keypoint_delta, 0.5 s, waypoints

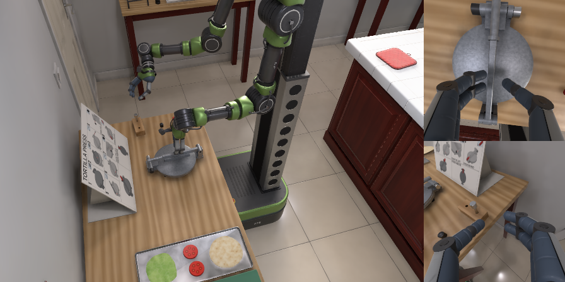R -357 1143 1343, -43 56 -71, -86 -1 51, 32, tips 0 -25 146, 12 24 147, -12 24 147. L -136 1165 1016, -12 99 -8, -30 5 95, 25, tips 0 22 145, 12 -21 147, -12 -21 147. Base. Camera 2133, 1 74 67, 100 -2 0

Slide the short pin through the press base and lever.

R500500500504500499497500503t500500500i500500500m500499500 L489496614448483519430488506t500502500i500498500m500498500 B500500500
